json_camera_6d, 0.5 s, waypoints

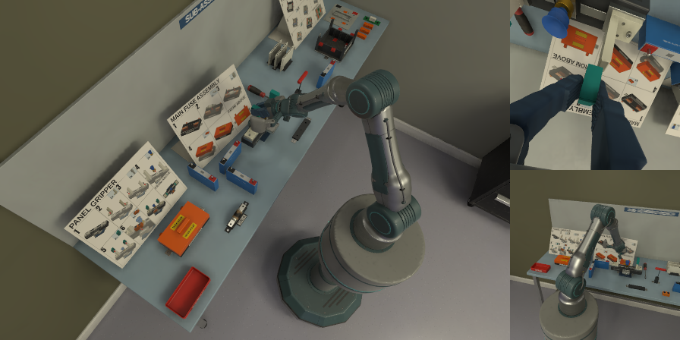R 0 -253 1387, -67 -5 74, -53 73 -43, 19. Base. Camera 1334, 6 -47 -88
{"arm": {"position": [0.000, -0.253, 1.387], "rotation": [0.523, 0.679, 0.515, -0.531, 0.732, -0.427], "gripper": 0.019}, "base": [0.000, 0.000, 0.000]}

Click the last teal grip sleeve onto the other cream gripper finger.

{"arm": {"position": [-0.002, -0.250, 1.386], "rotation": [0.523, 0.679, 0.515, -0.530, 0.732, -0.428], "gripper": 0.000}, "base": [0.000, 0.000, 0.000]}
